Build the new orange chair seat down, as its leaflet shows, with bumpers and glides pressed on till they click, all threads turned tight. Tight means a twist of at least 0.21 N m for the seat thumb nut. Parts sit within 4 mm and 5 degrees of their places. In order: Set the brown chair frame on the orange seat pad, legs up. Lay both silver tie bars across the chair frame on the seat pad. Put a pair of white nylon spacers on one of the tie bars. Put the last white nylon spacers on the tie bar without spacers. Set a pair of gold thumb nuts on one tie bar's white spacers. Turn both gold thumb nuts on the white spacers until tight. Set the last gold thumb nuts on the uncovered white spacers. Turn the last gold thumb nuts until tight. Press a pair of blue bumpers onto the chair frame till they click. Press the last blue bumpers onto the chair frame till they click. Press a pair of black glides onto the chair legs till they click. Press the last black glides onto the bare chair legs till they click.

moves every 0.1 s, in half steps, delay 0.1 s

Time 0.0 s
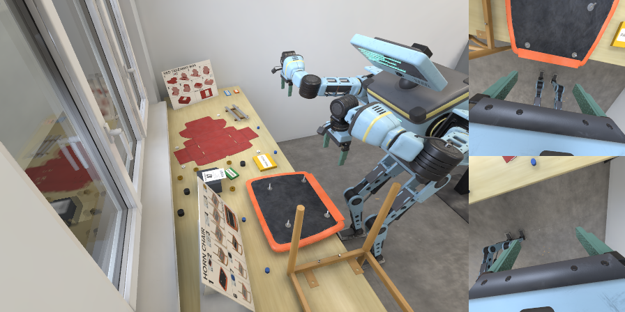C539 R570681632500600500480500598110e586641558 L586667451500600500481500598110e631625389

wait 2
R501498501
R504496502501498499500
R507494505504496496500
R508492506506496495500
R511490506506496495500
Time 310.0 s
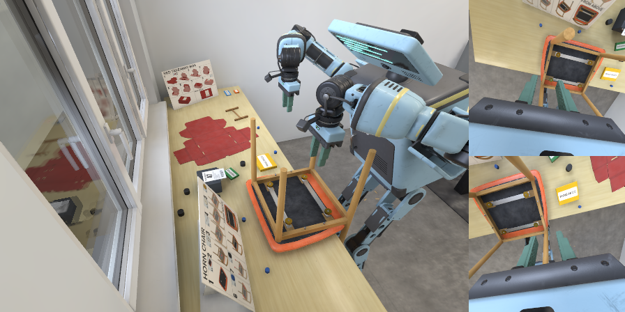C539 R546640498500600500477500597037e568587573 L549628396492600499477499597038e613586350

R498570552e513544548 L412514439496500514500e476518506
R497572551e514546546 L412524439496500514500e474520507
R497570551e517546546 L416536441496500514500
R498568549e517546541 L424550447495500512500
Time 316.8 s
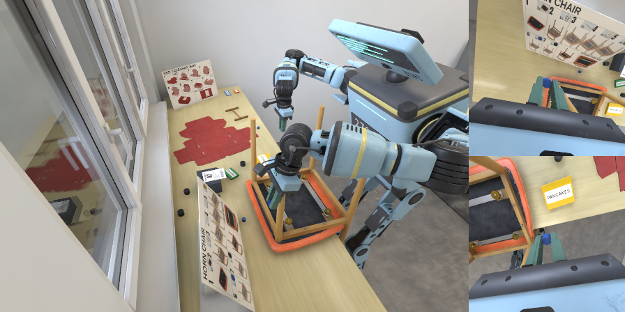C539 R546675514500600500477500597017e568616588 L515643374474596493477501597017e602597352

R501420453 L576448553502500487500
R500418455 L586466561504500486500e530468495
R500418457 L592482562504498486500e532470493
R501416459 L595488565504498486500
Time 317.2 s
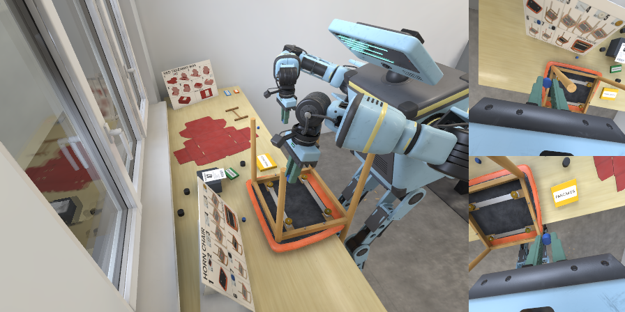C539 R546657503500600500477500597017e562608579 L531631385482598495477501597017e608589351

R501416459e490450458 L594490567505500485500
R502418460e494452457 L592492565504500483500e510490499
R501424465e497458460 L588492564504500486500e514482504
R499436469499498499500e497466463 L581494559504500486500e515480505
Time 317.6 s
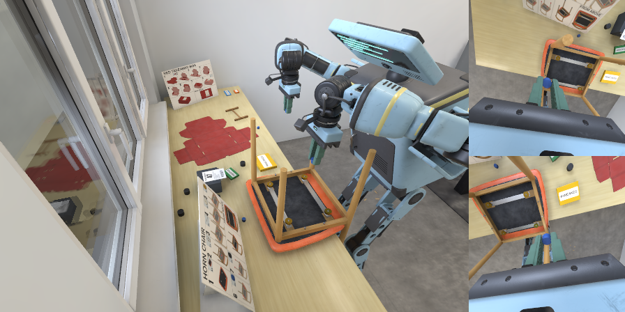C539 R547638494500600500477500597017e560597570 L551628399492600497477501597017e613585350

R500448476 L564492545504498489500
R500468484 L542496530
R501486492 L519500515502500496500
R500496497
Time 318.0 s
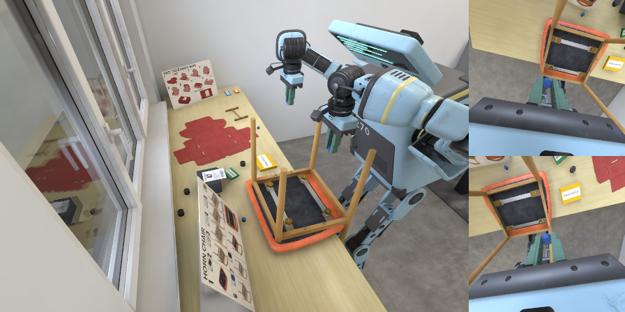C539 R547627489501600500476500597017e559591563 L565627409499600499476501597017e616581351

hold
hold
R496524498 L497524500500500503500
R492550497 L493550498500500506500
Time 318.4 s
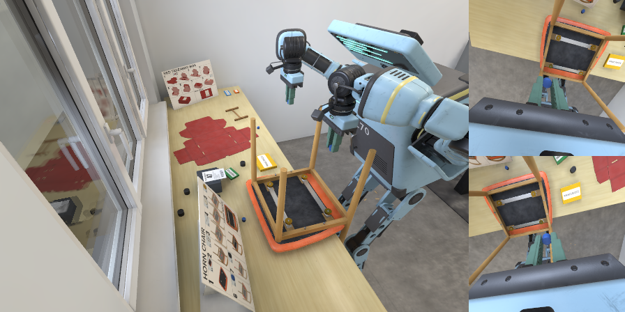C539 R547626489501600500476500597017e559591563 L566627409500600499476501597017e615581351

R485578495 L488576495498500507500
R482594495501502501500 L483592493498500510500e490530485
R482604495 L483604493499500511500e490532485
R482604495 L483604493499500511500e490532485
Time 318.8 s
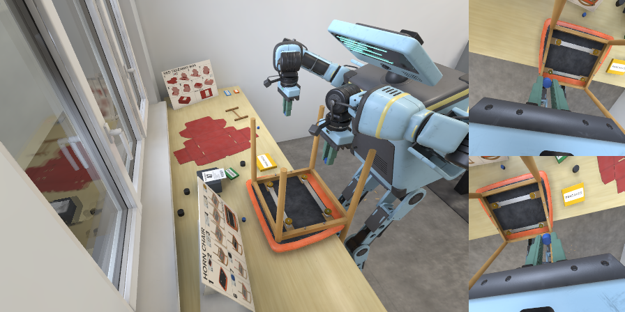C539 R544642488501600500477500597017e556598563 L563642409495600498476501597017e613587349

R482606495 L485606492498500513500
R481606493e483546493 L483604493498500513500
R482606492e485544492 L483604493498500513500
R483606493e485546489 L483604493498500513500
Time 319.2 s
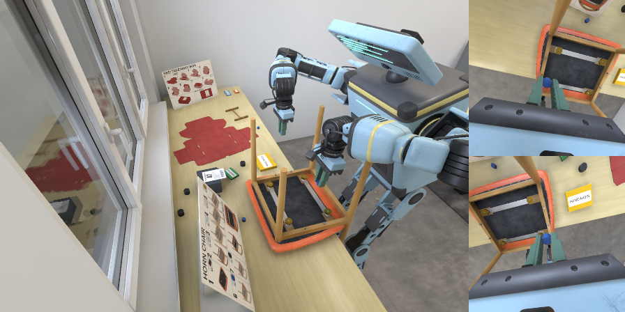C539 R540665486500600500477500597017e552608563 L560665407486599497476500597017e610595346

R482606495e487548488 L485604495498502513500
R482604495 L483604493498502510500
R483600493500500503500 L486600493498500510500
R486600496 L489598494499500508500
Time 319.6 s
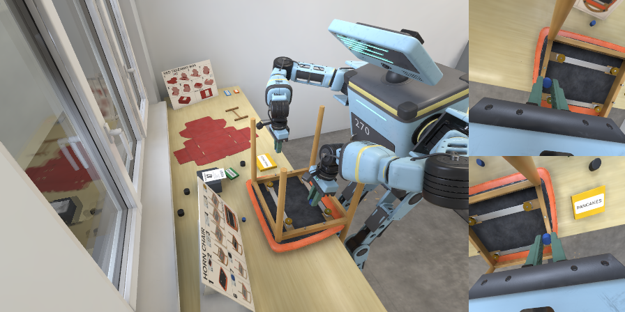C539 R536688485500600500477500597017e549619560 L556688406478597495477500597017e604605347

R489590496 L492588497498500507500e477550507
R495582497e494538484 L496580498498500504500e478544511
R497562500 L499562499500500503500
R499542501 L499542499
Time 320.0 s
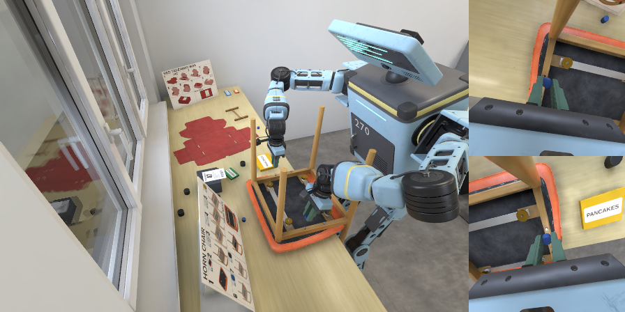C539 R534709484500600501477499597017e547629556 L554708405474596494477500597017e598617348

R501522501 L500522500e499524499
hold
R500500500
hold
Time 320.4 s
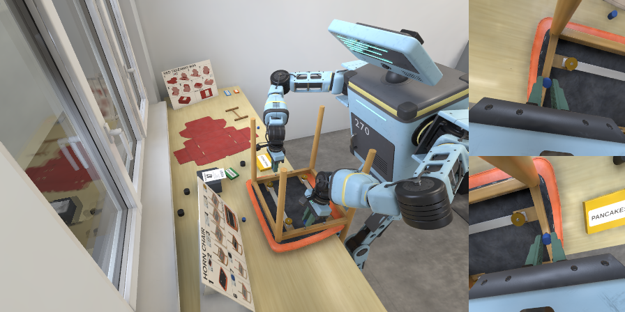C539 R534715484499600500477500597017e547632555 L554714405473596494477499597017e598622348

R501502499 L500502500
R506510498 L501512499
R511520498 L500522497
R510522499 L499524499
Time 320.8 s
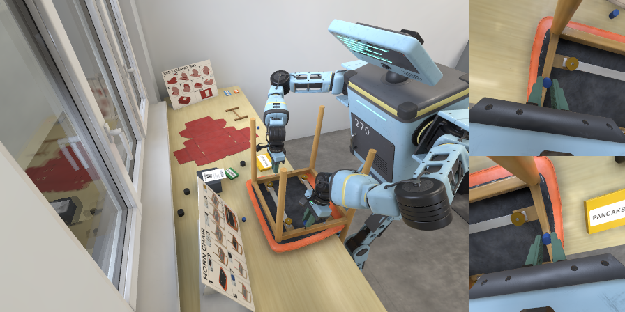C539 R535716484499600500477500597017e547633555 L554715405473596494477499597017e598623348

R504518499 L500520500
R500514500 L500516500
R500512500 L499512499
R500512500 L500508500
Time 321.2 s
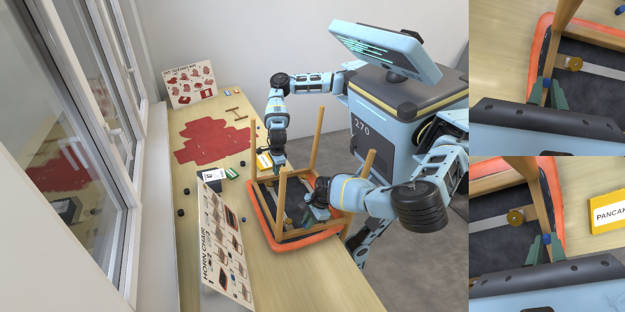C539 R536720484499600500477500597017e547635554 L554719404473596494477499597017e597626349

R500510500 L501508501
hold
hold
L499500499
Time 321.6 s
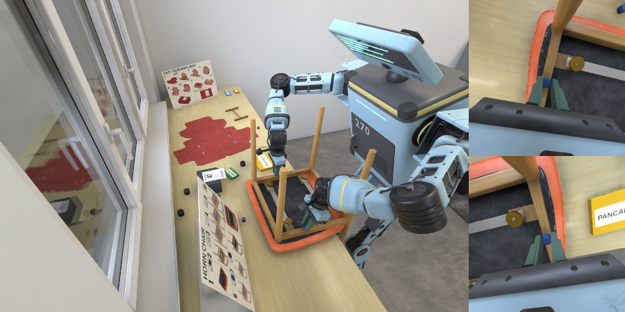C539 R536721484499600500477499597017e547636554 L554721404473596494477500597017e597627349

hold
hold
R500500500
R500496500
hold
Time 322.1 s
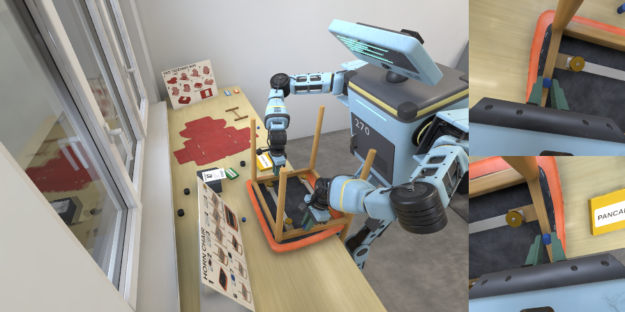C539 R536721484499600500477499597017e547636554 L554721404473596494477499597017e597627349

R499498501
R499502501
R500506500
R500508500
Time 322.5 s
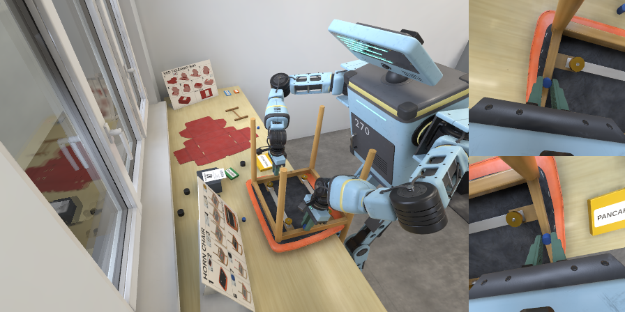C539 R535720484499600500477500597017e547636554 L554721404473596494477499597017e597627349

R500508500
hold
hold
R500502500
R500498500
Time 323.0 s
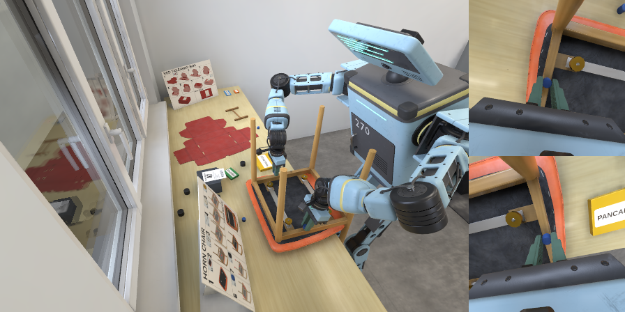C539 R536721484499600500477500597017e547636554 L554721404473596494477499597017e597627349

R500496500
hold
R501502501
R500506500e499496496
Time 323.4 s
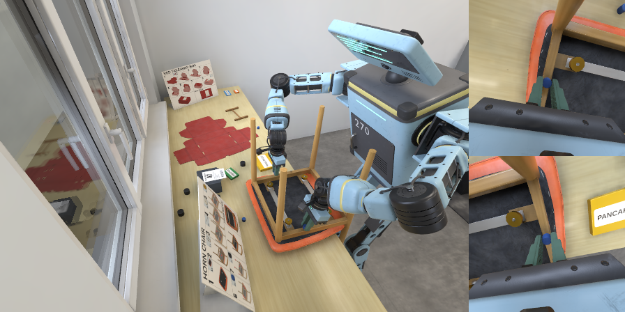C539 R536720484499600500477500597017e547636555 L554721404473596494477499597017e597627349

R500508500
R500506500
hold
R500502500
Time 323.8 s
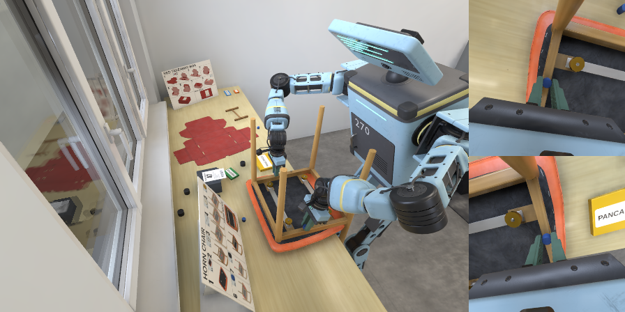C539 R536721484499600500477500597017e547636554 L554721404473596494477499597017e597627349

hold
hold
R500504500
R499506499
hold
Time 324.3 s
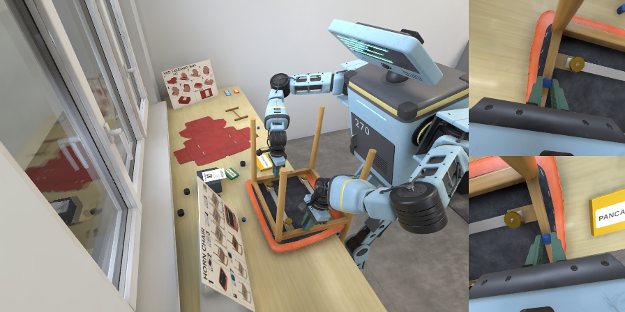C539 R536722484499600500477500597017e547636554 L554721404473596494477499597017e597627349

R499502499
hold
hold
R499500499500500500514
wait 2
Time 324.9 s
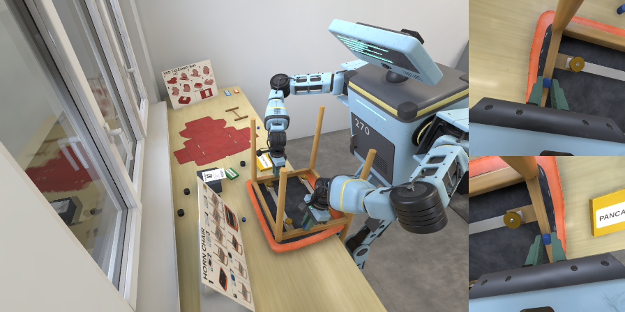C539 R536722484500600501477499597018e547636554 L554721404473596494477499597017e597627349

hold
hold
hold
R500500500499500499500
hold
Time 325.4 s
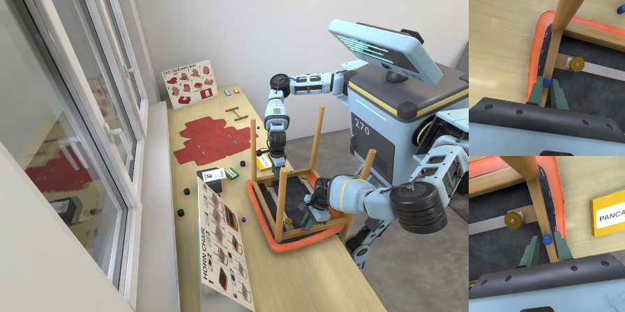C539 R535722484500600500477500597031e547636553 L554721404473596494477499597017e597627349

hold
R501500501500500500469
hold
R501500501
hold
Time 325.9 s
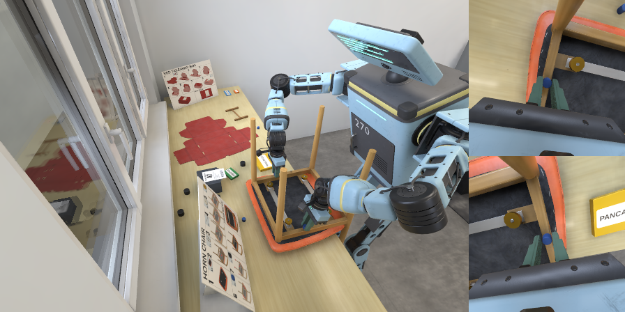C539 R536722484500600500477500597017e547636554 L554721404473596494477499597017e597627349

hold
R500506500 L501508501
R500512500 L501516501e500520500
R499518499 L500518500e503528497
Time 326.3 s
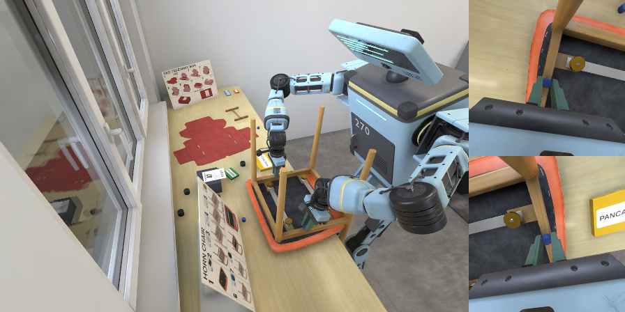C539 R536722484500600500477500597017e547636554 L554722404473596494477500597017e597627349

R499520499 L500522500e504528496
R499520499 Le501522499
hold
hold
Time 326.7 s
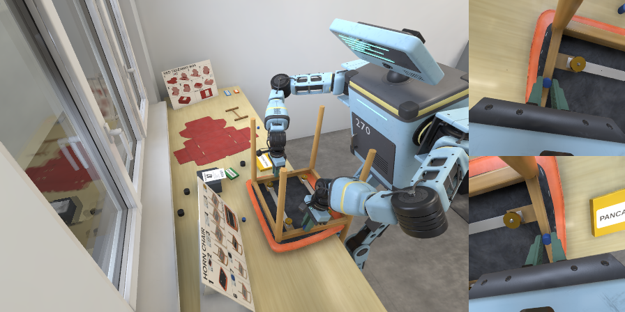C539 R536723484500600500477500597017e547637554 L554722404472596493477500597017e598630348

hold
R499512499 L500514500
R499506499 L500506500
R499500499 L500500500
R499494499 L500496500
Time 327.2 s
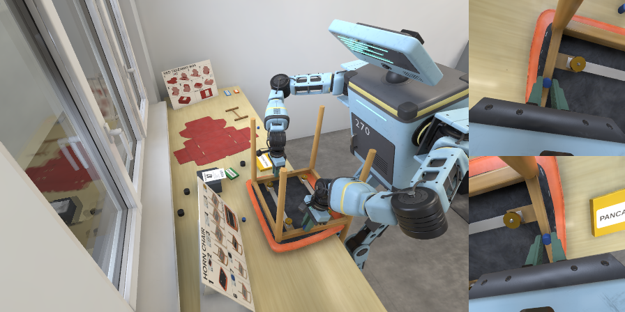C539 R536723484500600500477500597017e547637554 L554722404472596494477500597017e598631348

L500494500
R499492499
hold
hold
R499494499500500500515 L500494500500500500515
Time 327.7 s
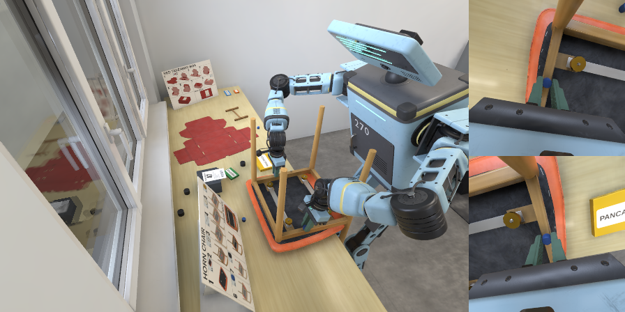C539 R536723484500600500477500597017e547637554 L554722404473596494477499597017e598631348

hold
R503498500
L503506500
hold
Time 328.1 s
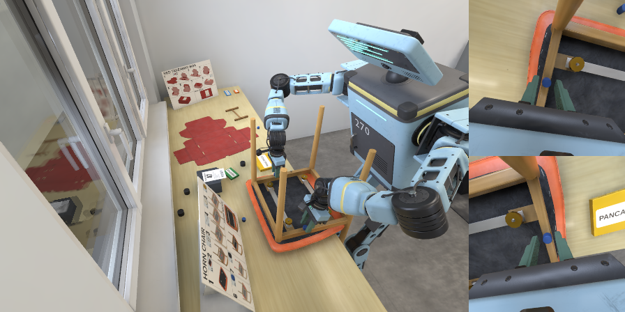C539 R536722483500600500477500597032e547636554 L554721404473596494477499597032e598630348

hold
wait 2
R500478500 L500480500
R500452500 L500456500
R500430500e501458510 L500434500e509456492
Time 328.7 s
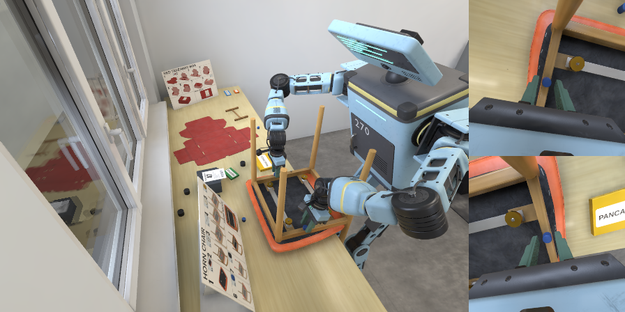C539 R536720484500600500477500597032e547636554 L554720404473596494477500597032e598629347

R501418501e502450511 L501422501e512448492
R499404499 L505408503500500497500e516444491
R501396499 L514404504501500492500e519444491
R501394499 L522402507502500487500e522446491
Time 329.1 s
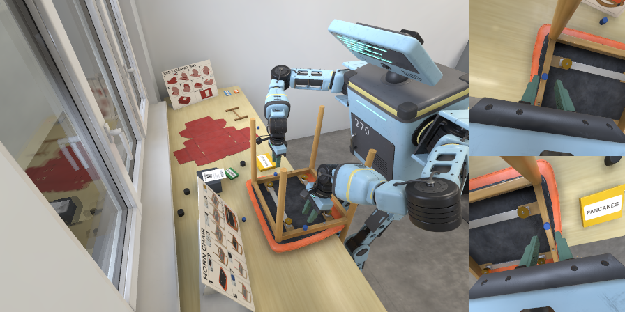C539 R535702484500600500477500597032e548625557 L554702405473596494477499597032e601619345

R501392499 L525402510502500485500e520446496
R500394500 L525402510504500483500e520448498
R500396500 L521402508502500485500e518454500
R499394499 L517400507502498487500e518454503
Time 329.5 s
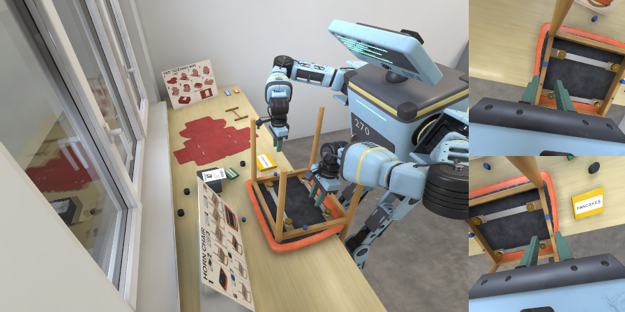C539 R536678484500600500477500597032e550614559 L560681406483599496477500597032e606607344

R499392499 L515398505502498490500e520452504
R500394500 L511398504502500490500e517456507
R501394499e509470498 L508398503502500490500e515460508
R507396502e513458494 L508400503502500490500e513460512
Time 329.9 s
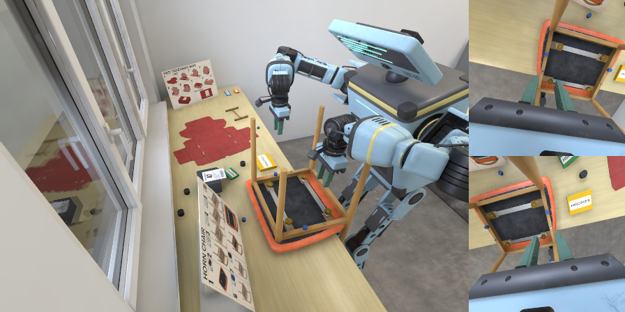C539 R536655483500600500477500597032e553603559 L563658408491600498477500597032e610597345

R517404507e516452497 L508404503501500492500
R533410513e522454507 L510402505502500493500e506474510
R548428519 L510412505502500493500e508468515
R544456520 L507440502
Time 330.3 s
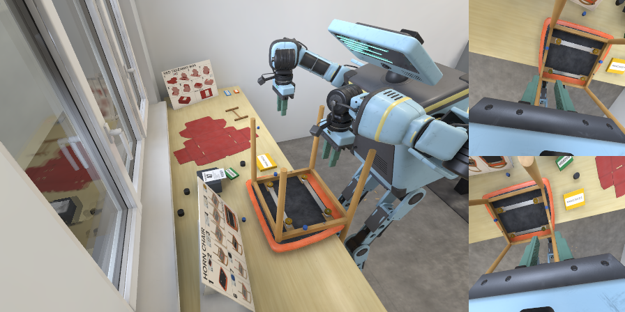C539 R540633485500600500477500597032e556594559 L565636409497600500477500597032e613589347

R532474515 L503458500500500497500
R517490507 L500480500500500497500
hold
R500500500
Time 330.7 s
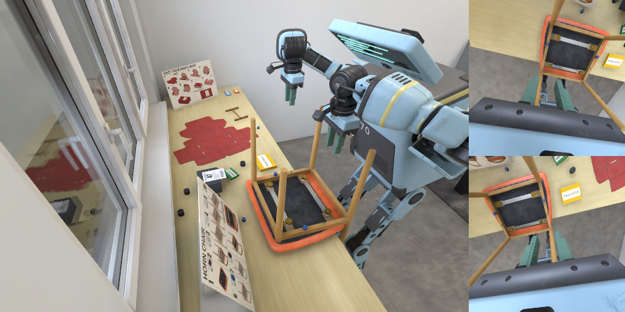C539 R547626488500600500477500597032e559591562 L566626409500600500477500597032e614585350

hold
hold
B500497497
B500493492
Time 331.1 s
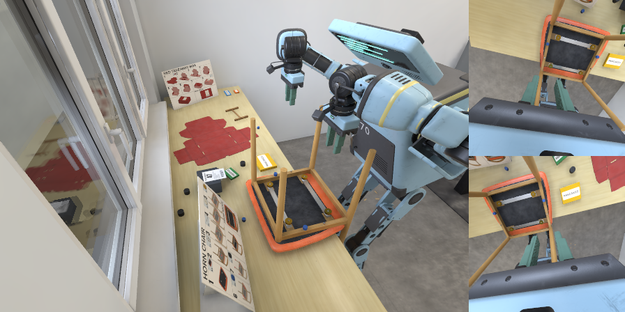C539 R547626488500600500477500597032e559591562 L566626409500600500477500597032e614585350

B500489487
B499484481
B499480476
B499476471
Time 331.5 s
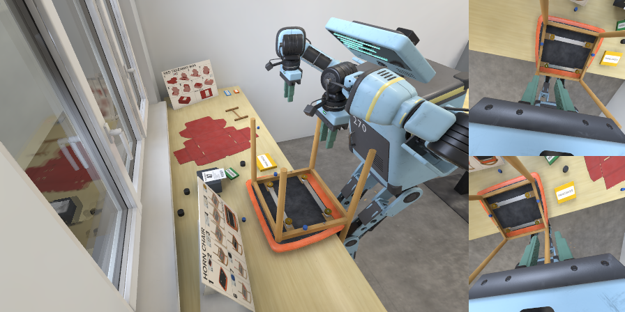C539 R547626498500600501482499598032e562591570 L562627418500600500481500598032e608585355

B499472467
B498469464
B498467461
B498465458
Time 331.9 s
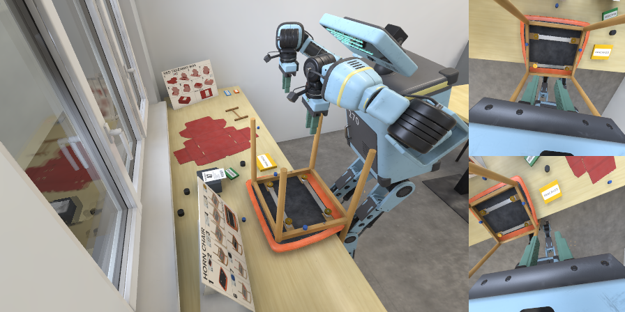C539 R548626521500600500492500600032e570591590 L555627440500600500492500600032e595585372

B498464456
B498464456
B497463456
B497463456
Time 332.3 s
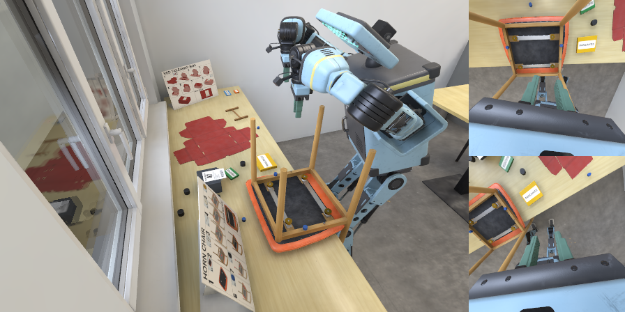C539 R553626551500600500505500600032e584591615 L549626469500600500505500600032e580585396

B498465457
B498466459
B498468462
B499471466
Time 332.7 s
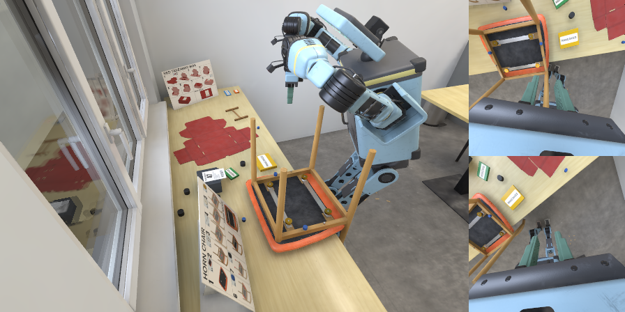C539 R562626578500600500518500598032e601591638 L548626498500600500518500598032e569585421

B499475470
B499478474
B499482478
B500487483
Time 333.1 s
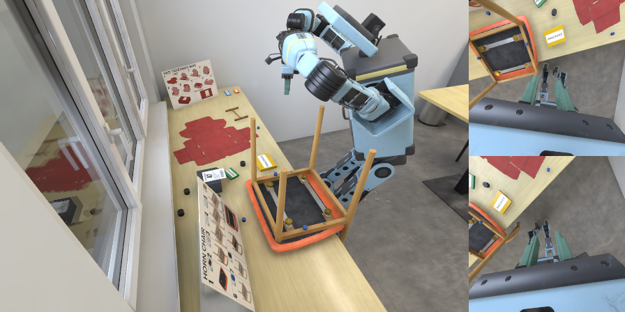C539 R570626596500600500527500596032e615591654 L549626517500600500526500596032e563585440

B500491489
hold
hold
hold
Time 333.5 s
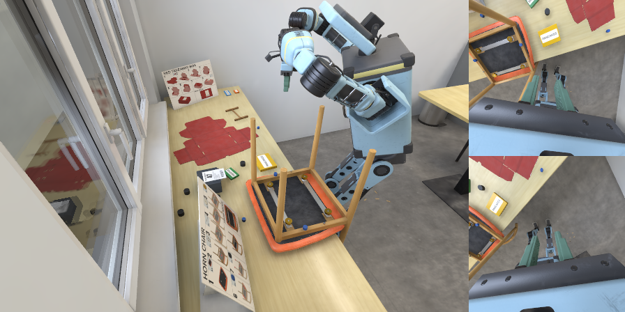C539 R573626601500600500529500596032e621591659 L549626523500600500529500596032e561585448

hold
hold
R494514505500500500506 L488506484500498500506
R485528508 L474514459
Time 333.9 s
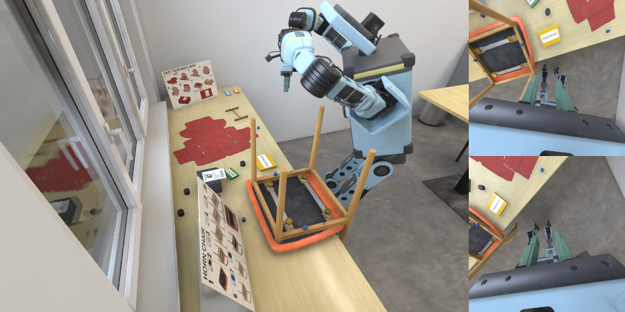C539 R573626601500600500529500596032e620591659 L549627522500600500529500596032e561585447

R475542508 L462524435500496500500
R467550511 L451528420500494500500
R465560515 L446530414500494500500e516536440
R462564517 L446530414500494500500e519536443
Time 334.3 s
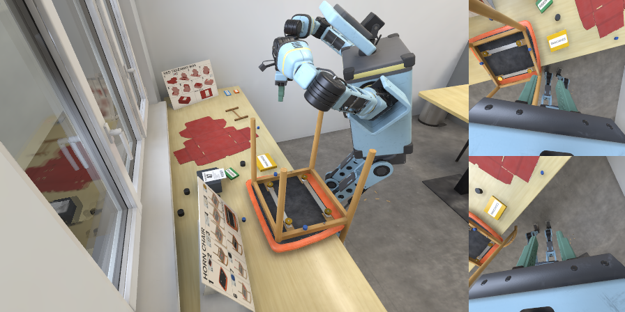C539 R567636603501600500529500596038e618595660 L540632508500600500525500597038e562592437

R462566517 L446530414499494501500e520536447
R462566517 L446532412499494501500e520536453
R462566517 L446532412500494500500e523532456
R461566516 L446530412500492500500e518530466
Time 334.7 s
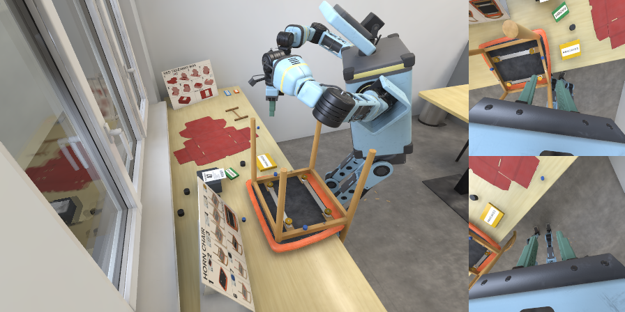C539 R559651607501600500529500596038e615602660 L528638489500600500521500598038e567600425

R462568517 L446532414497492500500e515530471
R462564517 L446532414499494501500e514528474
R462564517 L447538416499494501500e514524477
R461568516 L448546417500494500500
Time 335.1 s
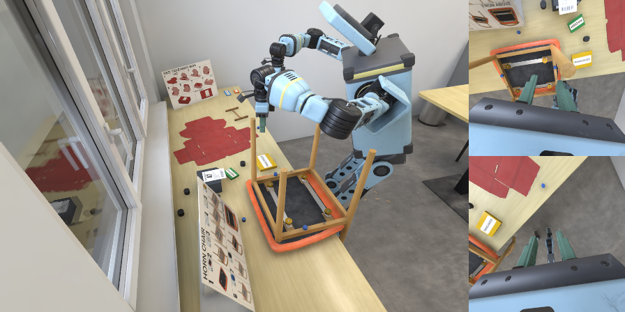C539 R550665611501600500529500596038e611609659 L516646470500600500516500599038e571606418

R459566517 L452552422500494500500
R462568517e482528489 L456564426499494501500
R462566517 L459572435499494501500
R462564517 L461578441499494501500
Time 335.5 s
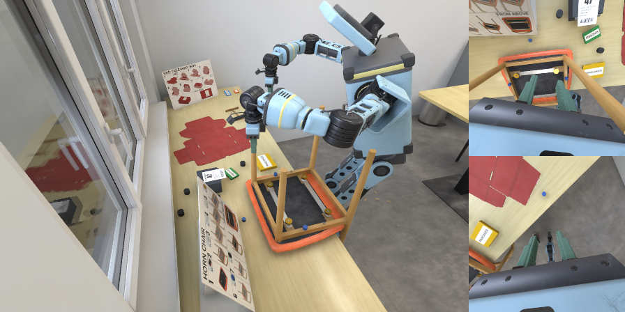C539 R541680614501600500529500596038e606616657 L506658453500600500511500599038e572612415

R464566516 L468588448
R462566517 L473592454499496501500
R461566516 L477596462501496501500e494520502
R462566517 L478598466501496501500
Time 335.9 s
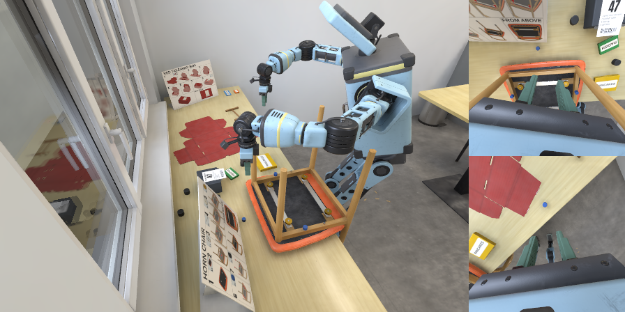C539 R533695618501600500529500596038e601624653 L499678442500600500508500600038e571618414

R465566518 L481598469499496501500
R469564514e482532473 L482600471499496501500
R477564510e483530475 L482600471500496500500
R483560507e487532477 L483598472500496500500
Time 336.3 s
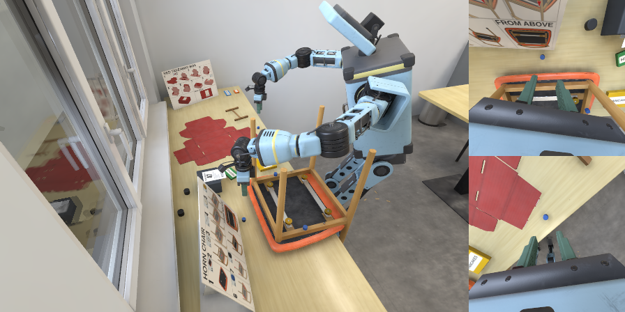C539 R526709621501600500529500596038e597633647 L495700435500600500505500600038e568624417

R488558505 L487592479
R494550502 L492582488
R499540501 L496564496
R499524501 L499542499
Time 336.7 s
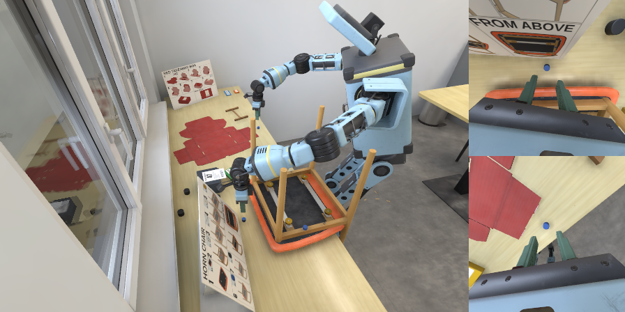C539 R524721622501600500529500596038e594640642 L493719431501600500504500600038e563633422

R500512500 L499522499
hold
hold
hold
R500516500 L501522501
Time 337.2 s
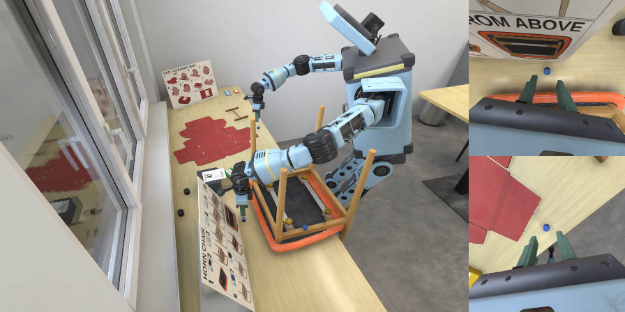C539 R524723622500600500529500596038e594642641 L492723431500600500504500600038e562636424

R500532497 L501544501501498501500
R502544496 L500556503
R500544497500500503500 L500552500
R501544499 L500546500e489524523
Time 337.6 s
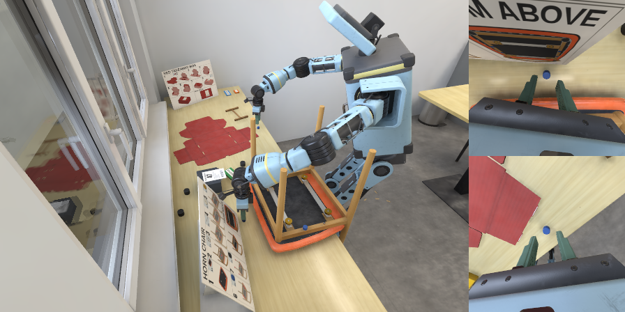C539 R524729621500600500529500596038e594646639 L492731431500600500503500600038e561640427

R501540499 L500534500
R500532500 L500518500
R500524500
R500512500
